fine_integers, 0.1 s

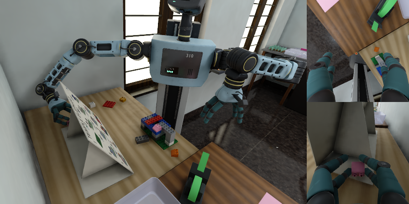R 320 -529 56, 50 77 -38, 84 -55 0, 23, tips 19 -29 131, 19 10 131, -19 22 130, -19 -21 131. L 431 149 252, -1 0 -100, 19 -98 0, 112, tips 19 66 131, 19 -66 131, -19 -66 131, -19 66 131. Base. Camera 976 -88 624, -85 -3 -53, -9 99 8
31959,-52945,5560,-19764,-10703,-13153,2276,1896,-2931,13065,1857,965,13115,-1857,2174,13032,-1857,-2104,13061,43147,14917,25161,-31241,-3005,92,11170,1854,6611,13104,1857,-6608,13104,-1857,-6608,13104,-1857,6614,13101,0,0,0

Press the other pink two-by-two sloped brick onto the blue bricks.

29892,-55602,7097,-22942,-11672,-10233,2285,1898,-2857,13143,1857,953,13118,-1857,826,12636,-1857,-750,12655,43132,14962,25163,-31243,-3004,92,11170,1854,6610,13104,1857,-6608,13104,-1857,-6608,13104,-1857,6614,13101,0,12,-1
